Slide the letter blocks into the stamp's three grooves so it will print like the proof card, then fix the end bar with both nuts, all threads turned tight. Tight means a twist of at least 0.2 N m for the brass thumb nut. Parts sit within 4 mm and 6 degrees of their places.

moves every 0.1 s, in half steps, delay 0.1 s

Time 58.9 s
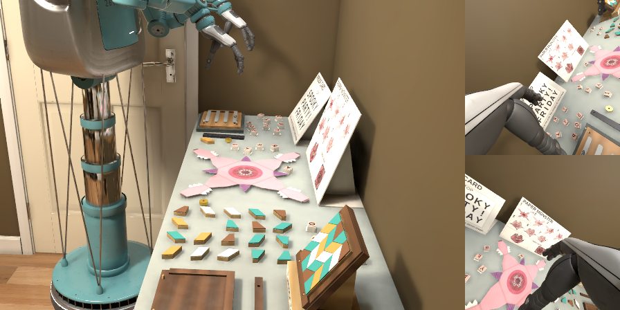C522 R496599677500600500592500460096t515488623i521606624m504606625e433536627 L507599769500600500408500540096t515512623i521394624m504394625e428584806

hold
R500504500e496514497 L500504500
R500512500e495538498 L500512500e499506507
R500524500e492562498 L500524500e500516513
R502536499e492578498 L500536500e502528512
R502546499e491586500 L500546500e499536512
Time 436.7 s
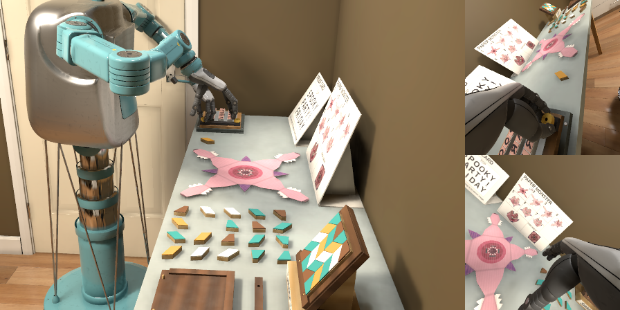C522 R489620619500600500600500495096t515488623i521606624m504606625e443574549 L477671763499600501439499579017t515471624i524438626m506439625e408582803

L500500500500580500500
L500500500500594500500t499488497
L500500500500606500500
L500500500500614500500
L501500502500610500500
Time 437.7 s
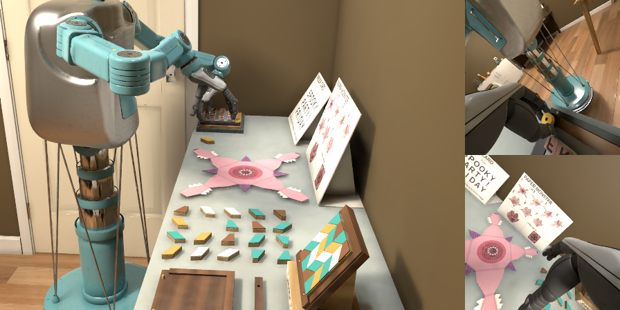C522 R489620619500600500600500495096t515488623i521606624m504606625e443574549 L477671763500600499554501584017t515471625i524438626m506439625e426607790

hold
L501500502503490501500t499494498i499504499m500502499
L499500503503476501500t500501500i500501500m500501500
L499500503502442499500i500499500m500499500
L499500503502408499500t501501500i500498500m500498500
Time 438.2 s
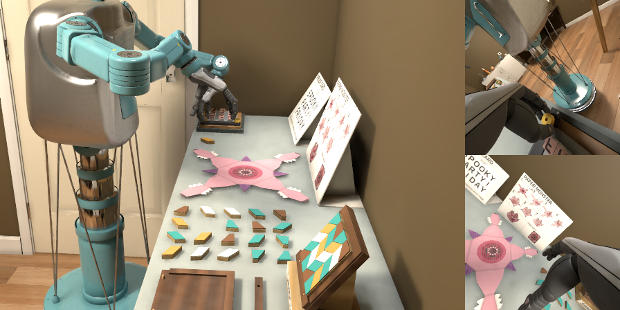C522 R489620619500600500600500495096t515488623i521606624m504606625e443574549 L477671763500600500536500593020t514473625i524437626m506439625e422605792

L499500503500390500500t501501500i500497500m500498500e422446544
L499500503500386500500t501502500i500497500m500497500
L500500504500392500500t500504500i500494500m500494500
L499500503502402499500t500502500i500496500
L500500500500422500500t500493500i500507500m501505500
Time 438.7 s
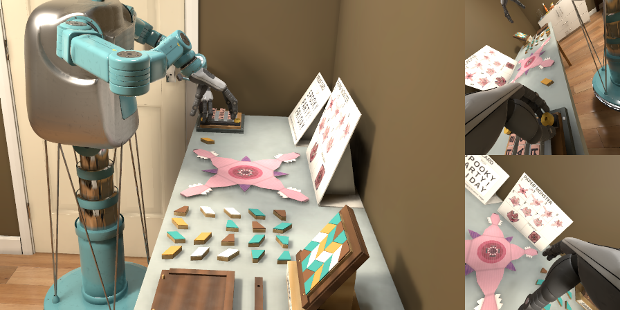C522 R489620619500600500600500495096t515488623i521606624m504606625e443574549 L477671764499600501444498583029t514476625i524431626m506432625e407586802

L501500497499448498500t501493500i500507500m501505500
L502500499499466498500t501493500i499508499m500506500
L500500500499472498500t500498499i499504499m500501499
L500502500500472500500t501494498i499505498m500503498
L499502498500474500500t501490497i499507498m500504498
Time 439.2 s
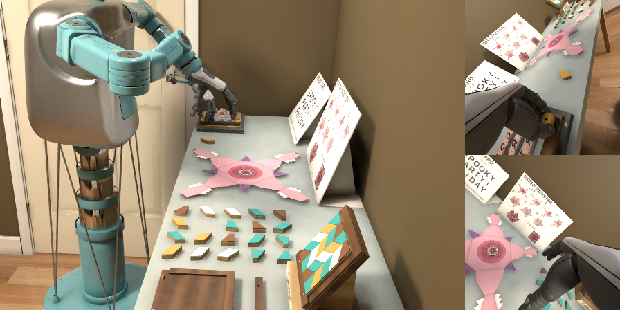C522 R489620619500600500600500495096t515488623i521606624m504606625e443574549 L477671763499600501418499558019t514471625i524437626m507437625e411575804

L499500498500474500500t502488497i499508498m499505498
L500500500500472500500
L500500500500470500500i498507498
L500500500499462498500t503490498i498506498m500503499
L500500500499462498500t503492498i498505498
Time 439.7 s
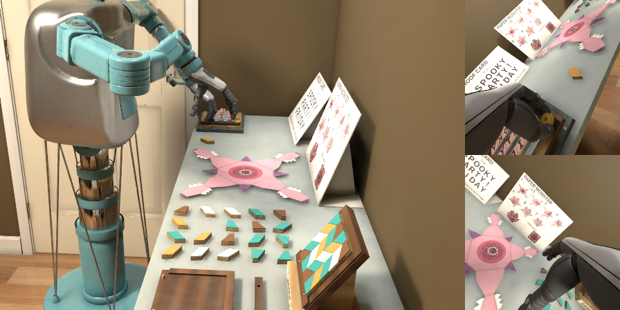C522 R489620619500600500600500495096t515488623i521606624m504606625e443574549 L477671763499600501406499534017t514470624i524438626m506438625e412573804

L502498499500488500500
L500500500500520500500t503491498
L500500500500532500500t503492498m500502499e507490501
L500500500498530501500e500498500
L499500498498528501500e497504499
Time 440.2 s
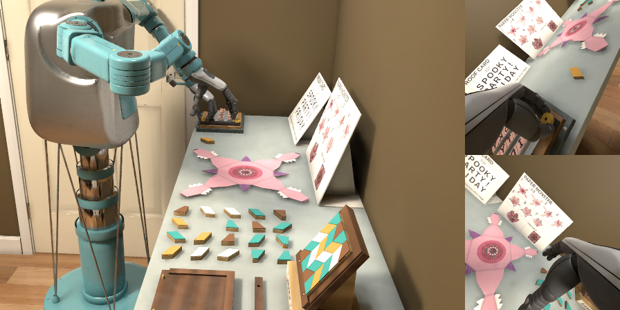C522 R489620619500600500600500495096t515488623i521606624m504606625e443574549 L477671763499600500410499543018t515470624i524437626m506438625e412573804

L500500500500528500500e497506499
L500500500502528499500
L500500500502528499500
L500500500500528500500t500492498m501502500e492518498
L500500500500532500500
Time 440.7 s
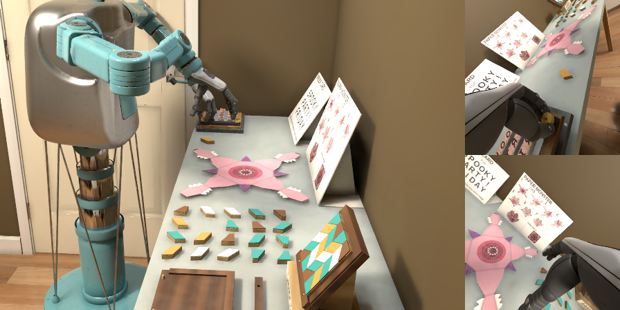C522 R489620619500600500600500495096t515488623i521606624m504606625e443574549 L477671763499600501423499564018t516470624i524437626m506438625e410577804

L500500500500550500500
L500500500500568500500
L500500500498582501500t499491498i499507498
L499500498500596500500m500503499
L499500498500608500500t499490497i499508498
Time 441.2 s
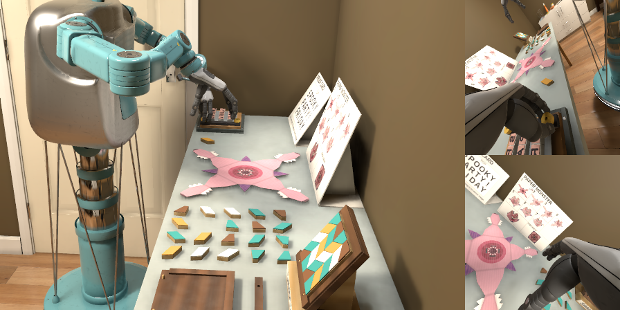C522 R489620619500600500600500495096t515488623i521606624m504606625e443574549 L477671763500600500476500597018t515470624i524437626m507437625e410596799

L498500501500614500500t500489497m500504498
L498500501500608500500t500492498i499505499m500503499
L501498502503578501500t500498500i499501500m500501500
L501498502503540501500t500501500i500499500m500499500
L499500503503502501500t500501500i500499500m500498500
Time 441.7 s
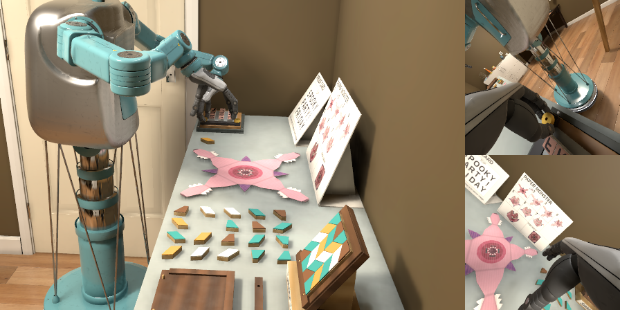C522 R489620619500600500600500495096t515488623i521606624m504606625e443574549 L477670763500600499551501586020t515471625i525436626m507437626e425607791

L498500501503468501500t500502500i500498500m500498500
L498500501503430501500t500502500m500497500
L498502501500400500500t500504500i499495499m500495500
L499502503500388500500t500503500e422436544
L499500503500390500500i500497500
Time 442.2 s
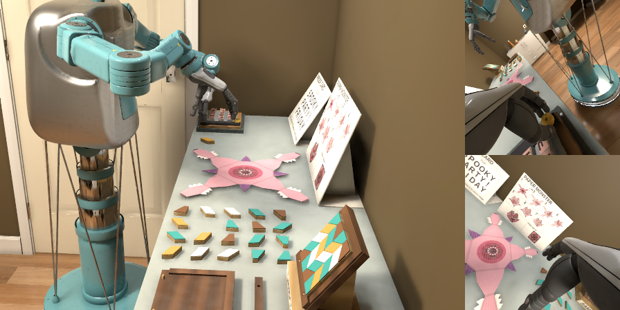C522 R489620619500600500600500495096t515488623i521606624m504606625e443574549 L477671763499600501488499599029t515475625i524432625m507432625e412599798

L500498500499406498500
L500500500499422498500
L501500502502432499500t500497500i500503500m500502500
L502500499500444500500t500493500i500507500m500505500
L501500497499460498500i500507500m500505500
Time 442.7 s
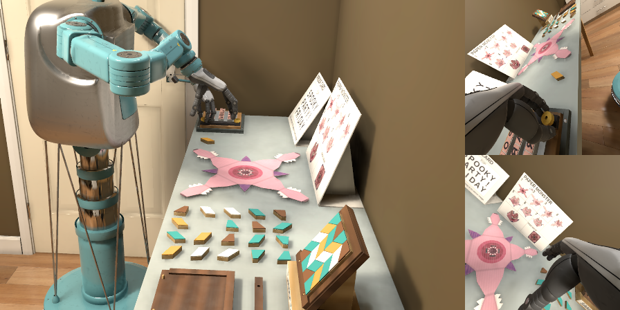C522 R489620619500600500600500495096t515488623i521606624m504606625e443574549 L477671764499600501426499568025t515473625i524433626m507433626e410578804

L499500498499470498500t500494500i500507500m500506500
L499500498499474498500t501500499i499503499m500506499
L498500496498474501500m500506500
L499500498498472501500t502493498i499505498m500501499
L500500500500472500500t501488498i499506499m500502498
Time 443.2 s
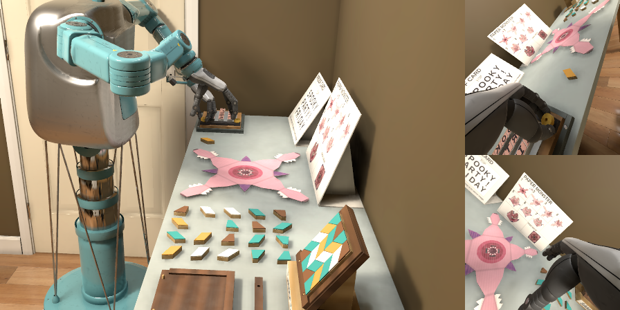C522 R489620619500600500600500495096t515488623i521606624m504606625e443574549 L477671763499600500412499547020t515473624i524438625m507438626e412573804

L500500500500472500500t501485497i499507499m500504498
L501500502500472500500m499506498
L503500501500470500500
L503500501500480500500
L501500502500506500500t503487497i499506498
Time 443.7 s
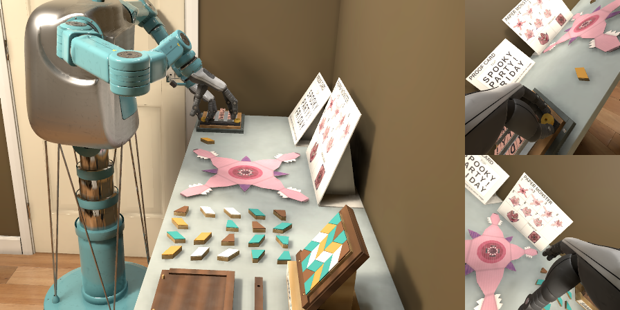C522 R489620619500600500600500495096t515488623i521606624m504606625e443574549 L477671763499600500403499525017t513471625i524439626m506438625e412574804

L500500500500526500500
L500500500500530500500
L500500500500530500500
L500500500500530500500
L500500500500528500500
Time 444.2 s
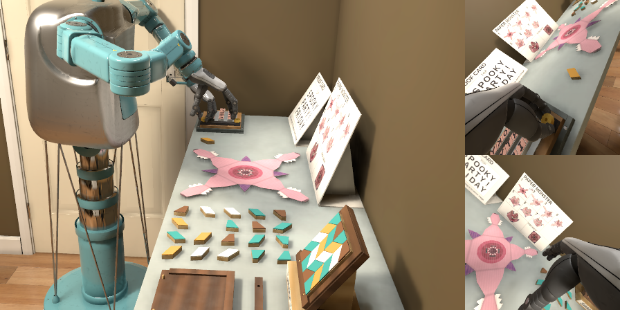C522 R489620619500600500600500495096t515488623i521606624m504606625e443574549 L477671763499600500413499549017t515471625i524439626m506438625e412573804

L501500502502528499500
L501500502502528499500
L500500500500530500500t499488497
L500502500500538500500
L501502502500556500500t498490497m501504498
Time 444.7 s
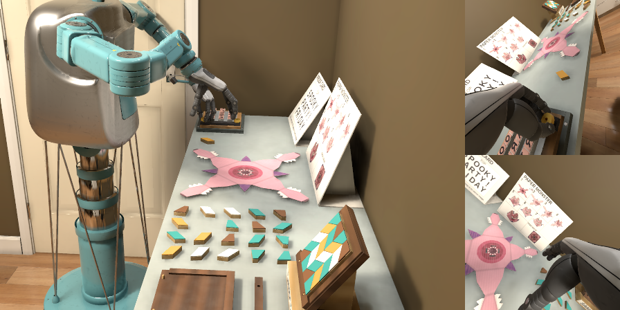C522 R489620619500600500600500495096t515488623i521606624m504606625e443574549 L477671763499600501429499571017t515470625i525438626m506438625e409579804

L501500502500572500500t499488497
L500500500500586500500
L500500500500600500500
L500500500500610500500
L500500500501614502500
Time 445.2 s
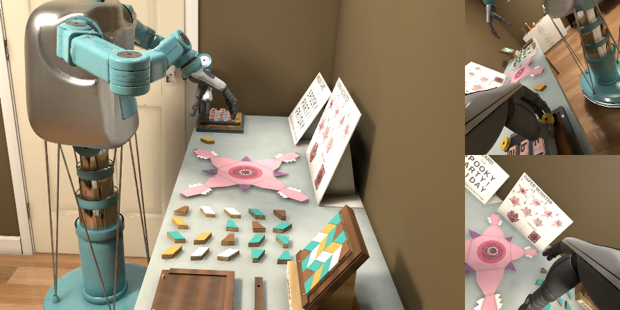C522 R489620619500600500600500495096t515488623i521606624m504606625e443574549 L477671763501600500502500600017t514470625i525438626m507437625e414601797

L500500500503600501500
L503500501503568501500
L501500502503538501500
hold
hold
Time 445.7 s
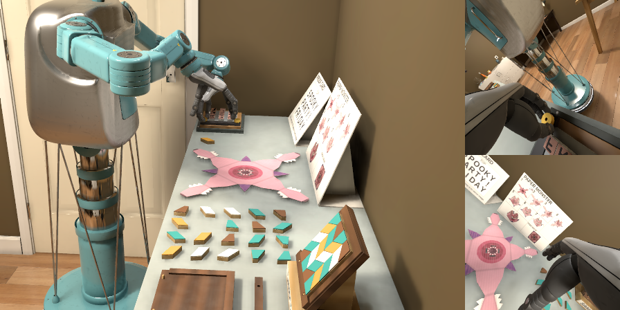C522 R489620619500600500600500495096t515488623i521606624m504606625e443574549 L477671763500600500554500584017t514470625i525438626m507437625e426607790

hold
hold
hold
L500502504
hold
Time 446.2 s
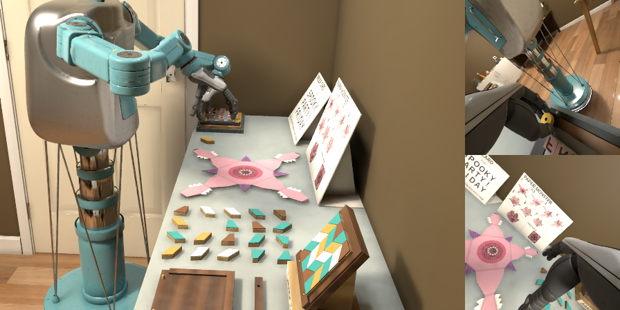C522 R489620619500600500600500495096t515488623i521606624m504606625e443574549 L477671763500600500554500584017t514470625i525438626m507437626e426607790

Lm499506497
hold
hold
L501502502500494500500t501494499i499504499m500504499
L501502502500480500500t500499500i500501500m501500500
L501504502500450500500t500501500i500499500m500499500
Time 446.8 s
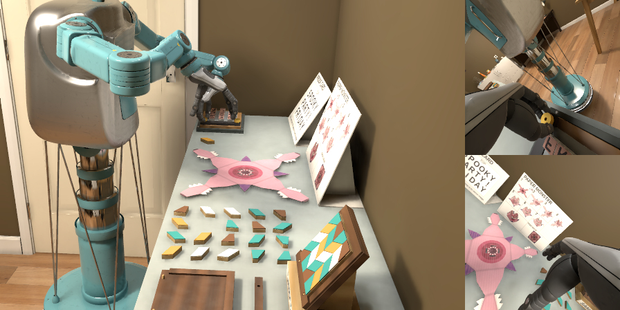C522 R489620619500600500600500495096t515488623i521606624m504606625e443574549 L477671763500600500548500588018t513470625i525438626m506436625e425606791

L503504501500422500500t500502500i500498500m500499500
L501504502500408500500t501502500i499498500m500498500
L501500502500406500500t501503500i499498500m500497500e433448536
L500500500500406500500t501506500i499493499m500494500
L500500500499408498500t501505500i499493499
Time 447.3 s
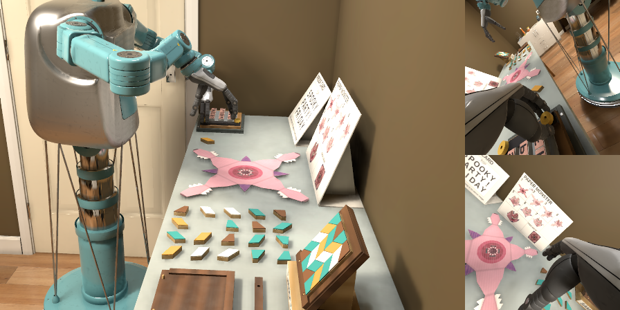C522 R489620619500600500600500495096t515488623i521606624m504606625e443574549 L477671764499600501473499596027t514474625i524433626m506432626e410596799

L500500500499420498500t501503500i499495499m500498500
L500500500499436498500i500500499
L502500499500444500500t501497500i500501500m500501500
L500500500500450500500t501493500i500504500m500506500
L499500498499458498500
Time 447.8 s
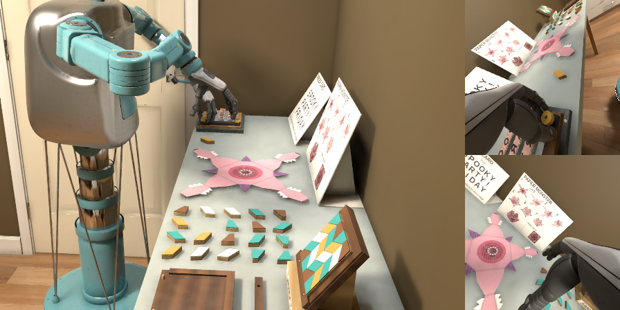C522 R489620619500600500600500495096t515488623i521606624m504606625e443574549 L477671764499600501423498564028t515474625i524430625m506431626e409579804

L499500494497464499500t500494500i500505500m500506500e496494502
L500498496497466499500t500497500i500505500m500506500e460538497
L500498500500466500500t500499499i500505500m500506500
L499500503500466500500i500505500m500501499
L501500502500472500500t501494499i500501500m500503499
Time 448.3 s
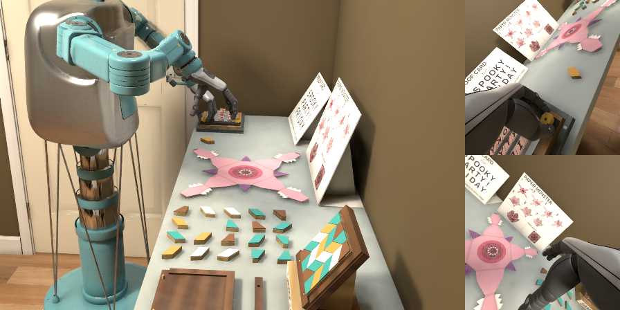C522 R489620619500600500600500495096t515488623i521606624m504606625e443574549 L477671763500600500407500537020t514472625i524436626m506438626e399588802

L501500502502480499500t503480495i499506498m500509496
Lt504471490i498512496m499514494
Lt504471489i498512495
Lt504469487i498514495m499514493
L502500499500510500500t505466485i497516494m499515492
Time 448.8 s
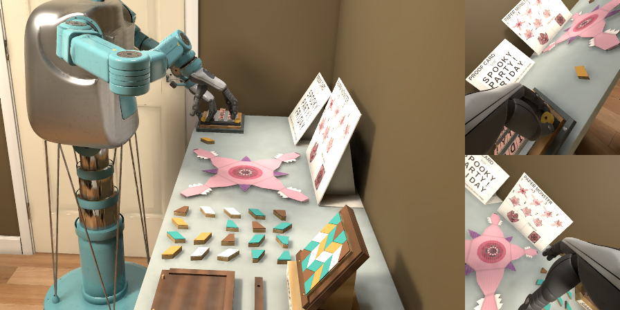C522 R489620619500600500600500495096t515488623i521606624m504606625e443574549 L477671764500600500404500529015t514469625i524437625m506440625e395593800

L501500497498536501500t505464483m499516492
L501500497498554501500e588398525
L501500502500550500500i498517494
L502498504502540499500
L502500504502538499500
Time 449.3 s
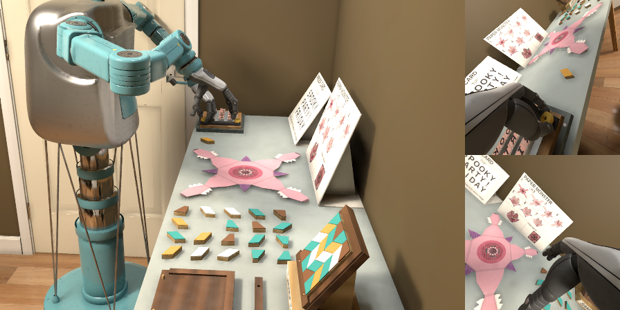C522 R489620619500600500600500495096t515488623i521606624m504606625e443574549 L477671764500600501421499562014t514467624i524436625m504440625e409578804

L503500501500548500500e477560492
L500500500498560501500t505466484i497519493m501515493
L500500500498566501500
L501498497500566500500
L500498496500544500500
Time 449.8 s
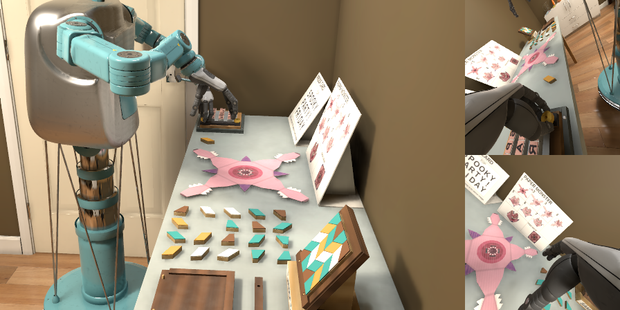C522 R489620619500600500600500495096t515488623i521606624m504606625e443574549 L477671764500600501462500593014t515467624i525436625m506440625e408594800

L499498498500518500500
hold
hold
hold
L499500498500524500500
L499500498500548500500
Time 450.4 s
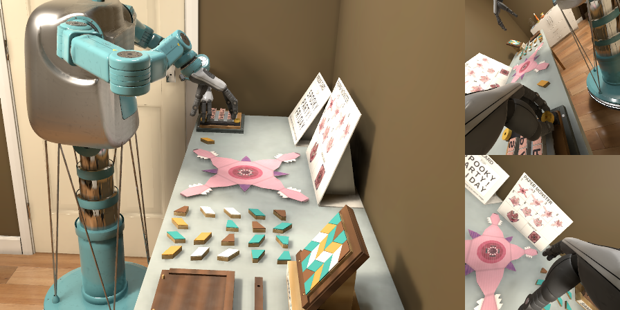C522 R489620619500600500600500495096t515488623i521606624m504606625e443574549 L477671764500600500472500596014t515467624i525436625m506440625e410597799

L501500497500560500500
L499498498501556502500
L500498500501536502500
Lt503466484i496519492
hold
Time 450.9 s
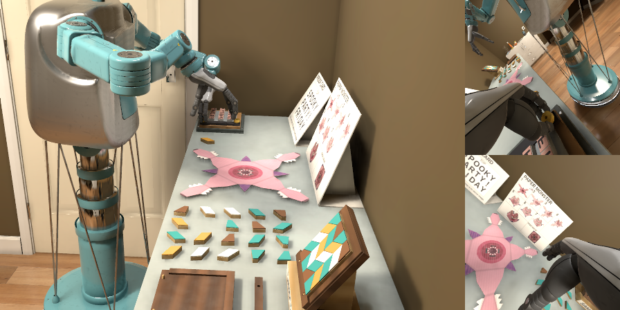C522 R489620619500600500600500495096t515488623i521606624m504606625e443574549 L477671763500600500513500599014t515467624i525436625m506440625e417603795

hold
L500498500500522500500
L499498498500544500500
L499498498500554500500
L499498498500552500500
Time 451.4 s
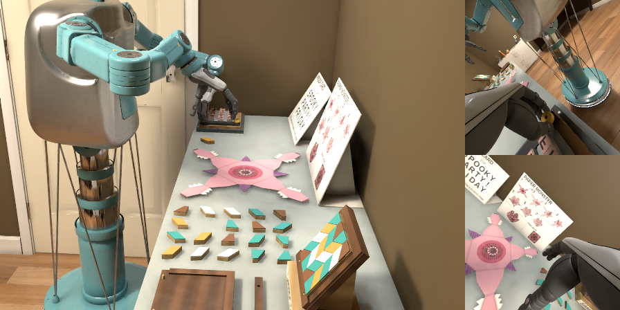C522 R489620619500600500600500495096t515488623i521606624m504606625e443574549 L477671763500600500533500594014t515467624i524436625m506440625e423606792

L500498500500532500500
hold
L498498501502502499500
hold
hold
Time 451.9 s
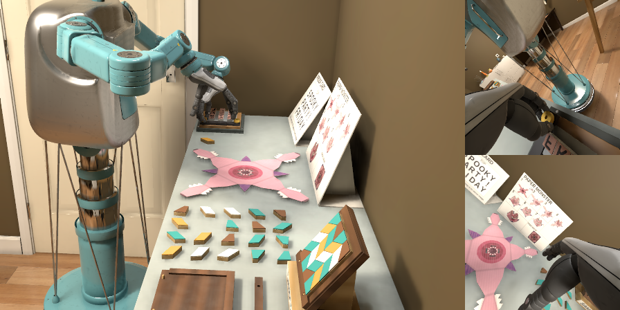C522 R489620619500600500600500495096t515488623i521606624m504606625e443574549 L477671763500600500551500586014t515467624i524436625m506440625e425607790

Lt502474490i498515495m500511495
L496498502500498500500t500491498i499505499m500504499
Lt500501500i500499500m500499500
L497500504500496500500t500501500m500499500
L497500504500490500500t500501500i500498500m500498500
